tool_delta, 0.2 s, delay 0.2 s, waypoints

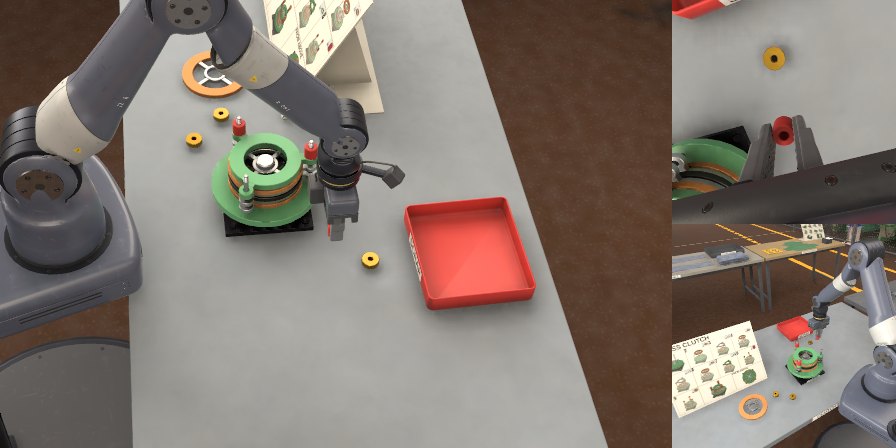R 66 1378 1138, 0 100 0, 15 0 -99, 21. Base. Camera 2277, 4 77 64, 100 -5 0

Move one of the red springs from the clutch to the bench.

R507504546499501500479 B501499500
